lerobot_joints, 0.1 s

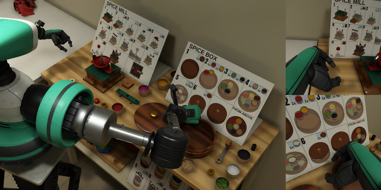R joints 31 87 -65 107 11 -35 145, 472 -449 104, 53 33 -78, 50 -86 -2, 21, tips 15 21 124, 15 72 125, 6 43 74, -10 40 66, -21 39 60. L joints 50 45 -56 60 112 -42 -6, 612 244 125, -3 -67 -74, -100 6 -1, 15, tips 15 -26 124, 15 -69 125, 7 -43 74, -10 -41 66, -21 -39 59. Torso joints 414. Base. Camera -497 -675 1231, 63 28 -72, 41 -91 0
{"right_j1.pos": 31.0, "right_j2.pos": 87.3, "right_j3.pos": -65.3, "right_j4.pos": 107.2, "right_j5.pos": 11.0, "right_j6.pos": -35.3, "right_j7.pos": 144.8, "right_grip.pos": 22, "right_thumb_x.pos": 15.2, "right_thumb_y.pos": 21.4, "right_thumb_z.pos": 124.4, "right_index_x.pos": 15.3, "right_index_y.pos": 71.9, "right_index_z.pos": 125.5, "right_middle_x.pos": 6.2, "right_middle_y.pos": 43.3, "right_middle_z.pos": 74.1, "right_ring_x.pos": -9.8, "right_ring_y.pos": 40.0, "right_ring_z.pos": 66.2, "right_little_x.pos": -21.3, "right_little_y.pos": 38.9, "right_little_z.pos": 59.5, "left_j1.pos": 50.5, "left_j2.pos": 45.3, "left_j3.pos": -55.6, "left_j4.pos": 59.5, "left_j5.pos": 111.7, "left_j6.pos": -41.7, "left_j7.pos": -5.8, "left_grip.pos": 16, "left_thumb_x.pos": 14.9, "left_thumb_y.pos": -25.6, "left_thumb_z.pos": 124.2, "left_index_x.pos": 15.0, "left_index_y.pos": -68.7, "left_index_z.pos": 125.1, "left_middle_x.pos": 6.7, "left_middle_y.pos": -43.4, "left_middle_z.pos": 74.3, "left_ring_x.pos": -9.9, "left_ring_y.pos": -40.6, "left_ring_z.pos": 65.9, "left_little_x.pos": -21.5, "left_little_y.pos": -39.5, "left_little_z.pos": 59.3, "t1.pos": 413.7, "forward.pos": 0.0, "left.pos": 0.0, "turn_left.pos": 0.0}

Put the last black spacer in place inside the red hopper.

{"right_j1.pos": 30.2, "right_j2.pos": 88.7, "right_j3.pos": -65.0, "right_j4.pos": 101.5, "right_j5.pos": 13.8, "right_j6.pos": -33.1, "right_j7.pos": 145.2, "right_grip.pos": 22, "right_thumb_x.pos": 15.4, "right_thumb_y.pos": 21.1, "right_thumb_z.pos": 124.8, "right_index_x.pos": 15.2, "right_index_y.pos": 72.1, "right_index_z.pos": 125.5, "right_middle_x.pos": 6.2, "right_middle_y.pos": 43.8, "right_middle_z.pos": 74.1, "right_ring_x.pos": -9.8, "right_ring_y.pos": 40.0, "right_ring_z.pos": 65.8, "right_little_x.pos": -21.0, "right_little_y.pos": 38.6, "right_little_z.pos": 59.6, "left_j1.pos": 50.5, "left_j2.pos": 45.3, "left_j3.pos": -55.6, "left_j4.pos": 59.5, "left_j5.pos": 111.7, "left_j6.pos": -41.7, "left_j7.pos": -5.8, "left_grip.pos": 16, "left_thumb_x.pos": 15.0, "left_thumb_y.pos": -25.2, "left_thumb_z.pos": 124.2, "left_index_x.pos": 14.8, "left_index_y.pos": -68.4, "left_index_z.pos": 125.0, "left_middle_x.pos": 6.6, "left_middle_y.pos": -43.1, "left_middle_z.pos": 74.0, "left_ring_x.pos": -9.9, "left_ring_y.pos": -40.5, "left_ring_z.pos": 65.4, "left_little_x.pos": -21.3, "left_little_y.pos": -39.5, "left_little_z.pos": 59.3, "t1.pos": 413.7, "forward.pos": -0.1, "left.pos": 0.0, "turn_left.pos": 0.0}
